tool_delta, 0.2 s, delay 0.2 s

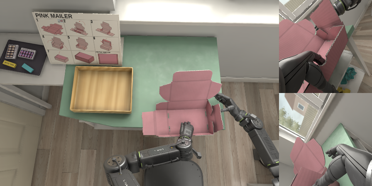R 393 966 235, -99 -10 10, 8 22 97, 81, tips 12 -11 103, 17 89 104, 4 89 105, -10 90 102, -24 88 86. L 239 1035 89, 1 100 3, -41 3 -91, 65, tips 13 9 104, 18 -67 105, 4 -69 105, -10 -63 102, -23 -64 92. Base. Camera 1829, 0 96 28, 100 0 0

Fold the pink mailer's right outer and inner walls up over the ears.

R489502546521487517500t501502501m500500500r500501500 L499492508497500500492t500494502i500506501m500506500r500501500l500501500 B500500500
